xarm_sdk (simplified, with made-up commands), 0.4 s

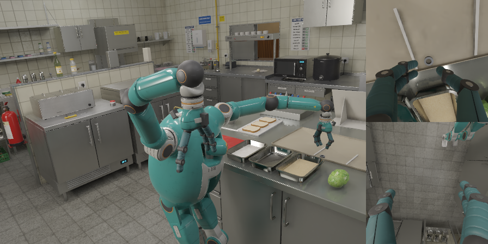R 385 -456 444, 0 0 -100, 0 100 0, 126, tips 0 -75 146, 12 74 147, -12 74 147. L 480 621 80, 0 -1 -100, 87 -49 0, 36, tips 0 28 146, 12 -26 146, -12 -26 147. Base. Camera 835 -1029 792, -62 72 -32, 78 62 -9
right.set_servo_cartesian([385.3, -456.2, 444.0, -179.9, -0.2, 180.0])
right.set_gripper_position(850)
right.move_thumb(0.0, -74.9, 145.6)
right.move_index(11.5, 73.6, 146.7)
right.move_middle(-11.5, 73.6, 146.7)
left.set_servo_cartesian([480.3, 621.5, 79.9, 179.8, 0.4, 60.9])
left.set_gripper_position(246)
left.move_thumb(0.0, 27.5, 145.7)
left.move_index(11.5, -26.0, 146.3)
left.move_middle(-11.5, -26.1, 146.6)
base.move(0.0, 0.0, 0.0)

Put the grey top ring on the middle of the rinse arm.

right.set_servo_cartesian([385.2, -456.1, 444.2, -179.9, -0.2, 180.0])
left.set_servo_cartesian([483.2, 616.0, 54.2, 179.7, 0.4, 60.9])
left.move_thumb(0.0, 27.6, 145.6)
left.move_index(11.5, -25.3, 146.3)
left.move_middle(-11.5, -26.0, 146.6)
